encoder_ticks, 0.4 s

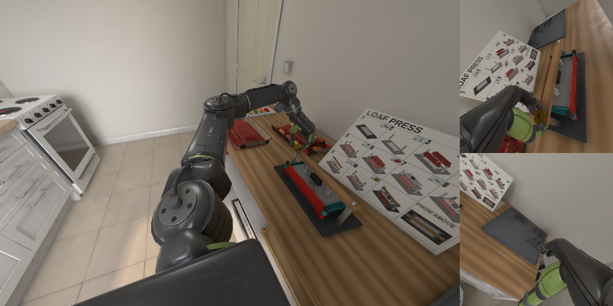R joints 155 72 -91 123 -68 107 -126, 281 -286 365, 0 0 -100, 100 0 0, 96, tips 15 -12 123, 21 106 124, 4 106 125, -12 107 122, -28 104 102. L joints 110 69 -109 60 129 -79 -68, 495 493 135, 0 1 -100, -58 82 1, 22, tips 15 -28 124, 24 -66 125, 6 -64 125, -10 -43 56, -22 -42 51. Torso joints 396. Base. Head 71 37. Camera 49 83 499, 26 75 -61, 94 -33 0
3816,2870,1015,3447,1276,3265,614,96,15,-12,123,21,106,124,4,106,125,-12,107,122,-28,104,102,3299,2838,810,2726,3519,1155,1274,22,15,-28,124,24,-66,125,6,-64,125,-10,-43,56,-22,-42,51,396,0,0,2048,2854,2471

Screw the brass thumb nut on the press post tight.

3816,2869,1015,3447,1276,3265,614,96,15,-12,123,21,106,124,4,106,125,-13,107,122,-28,104,102,3273,2800,824,2657,3544,1086,1176,7,16,-44,120,23,-58,123,6,-57,123,-11,-42,56,-21,-41,51,396,0,0,2048,2854,2471
